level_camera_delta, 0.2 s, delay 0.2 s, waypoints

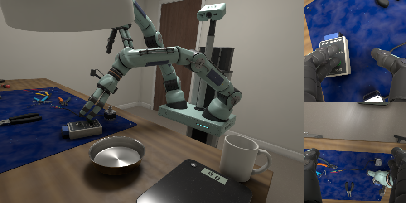R -186 -13 947, 0 100 0, 75 0 -66, 152, tips 0 -92 177, 15 90 178, -15 90 178. L -250 235 635, -51 76 -41, -44 18 88, 71, tips 0 47 176, 15 -45 178, -15 -48 178. Camera 291, 2 26 96, 100 -7 0

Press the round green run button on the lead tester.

R500500500 L529441494502500500529t500515500i500485500m500487500
